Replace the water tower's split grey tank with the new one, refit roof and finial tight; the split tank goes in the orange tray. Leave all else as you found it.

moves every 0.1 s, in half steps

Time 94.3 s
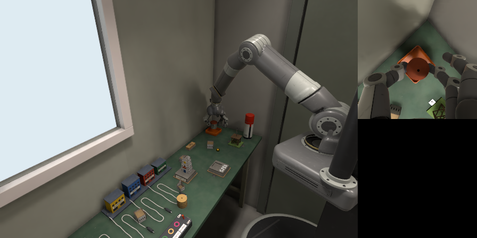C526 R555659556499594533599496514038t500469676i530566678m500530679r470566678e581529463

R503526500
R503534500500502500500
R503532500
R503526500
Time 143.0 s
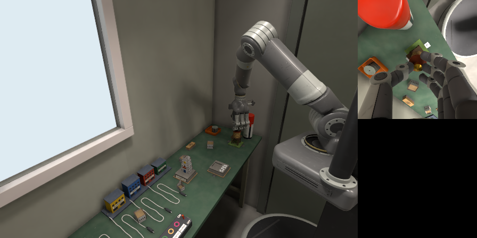C526 R586646518499600500513500401017t500480676i530516677m500520678r470516677e574519438

R501502498498584499500i500501500
R501502498498562499500t500505498i500499500m500496499r500499500e449550480
R500500500500532500500t500507498i500498500m500495499
Rt500508497r500498499
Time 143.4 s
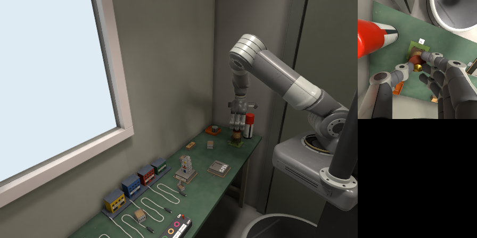C526 R586646517500600500466500406016t500480676i530516677m500519678r470516677e565528434

R500500500500500500500
Rt500506498r500499500
Rt500505499m500496499
Rt500503499m500497499
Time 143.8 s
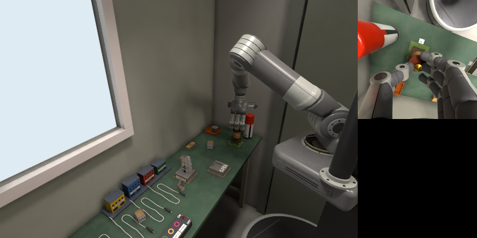C526 R586646518500600500466500406017t500480676i530515677m500520678r470514677e565528434

Rt500501500m500499500
Rt500499500i500501500m500501500r500501500
Rt500498500i500503500m500502500r500503500
R500500500500496500500t500497500i500504500m500504500r500504500
R500500500500478500500t500496499i500505500m500505500r500505500
R500500500500454500500t500495499i500507500m500503500r500506500
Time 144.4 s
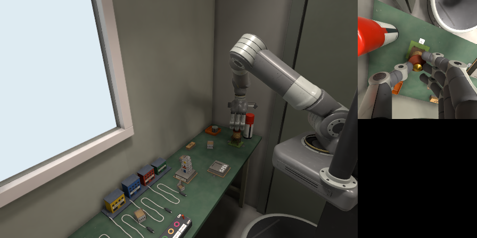C526 R585646517500600500473500404023t500477676i530518677m500524678r470518677e565527435

R503500500500428500500i500506501r500506501
R503500500500406500500
R500498500500398500500i500502501r500503501
R500498500500396500500
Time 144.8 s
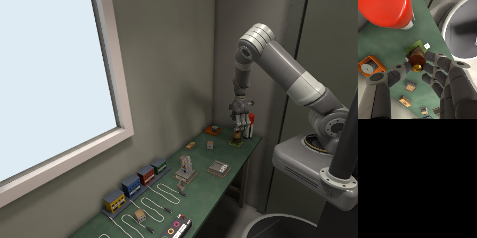C526 R586646517500600500538500407028t500473675i530524678m500525678r470524678e574519438

R500500500500396500500i500501500
R500500500500396500500
R500498500500396500500
R500498500500396500500
